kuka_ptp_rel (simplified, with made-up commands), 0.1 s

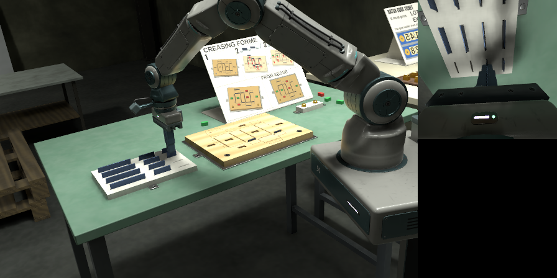R joints 2 46 -38 93 34 53 -74, 550 -260 44, 1 0 -100, 35 -94 0, 1. Torso joints 519. Base. Camera 554 857 517, -10 -92 -38, -98 15 -10

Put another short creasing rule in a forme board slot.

PTP_REL {A1 0.13, A2 -1.16, A3 -0.40, A4 0.44, A5 -0.70, A6 0.60, A7 -0.20}
GRIP(0.0)
